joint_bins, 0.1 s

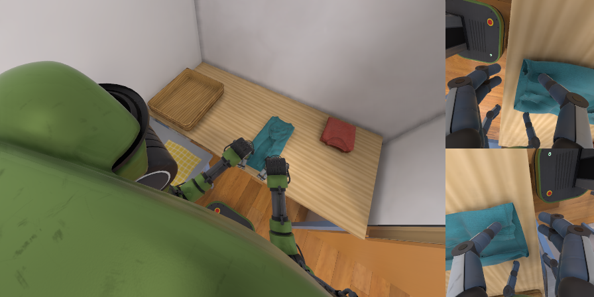R joints -33 -4 109 -20 -73 -137, 434 -14 48, -5 11 -99, -99 12 6, 61, tips 0 -40 146, 12 39 147, -12 38 147. L joints -18 -11 116 -11 -69 -153, 430 110 48, -5 -11 -99, 99 11 -6, 61, tips 0 40 145, 12 -39 146, -12 -38 146. Torso joints 658. Base. Camera 86 35 843, 38 25 -89, 55 -84 0

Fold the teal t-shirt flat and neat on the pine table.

128 127 126 128 130 129 125 128 128 128 128 128 128 128 128 128 127 128 126 127 130 128 126 128 128 128 128 128 128 128 128 128 128 128 128 128
